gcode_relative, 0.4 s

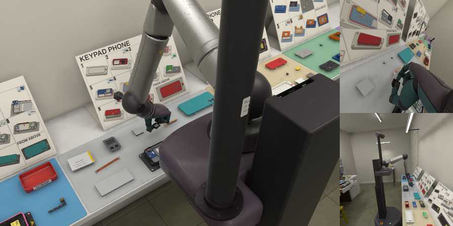R 482 -19 41, 0 -2 -100, 35 -94 2, 11, tips 18 28 107, 18 63 108, 6 45 63, -10 42 56, -22 42 51. Base. Camera -321 424 904, 64 -40 -66, -55 -84 -2

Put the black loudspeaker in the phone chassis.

G91 G1 X-42.1 Y26.6 Z5.4 A0.3 B0.0 C22.0 S0.0
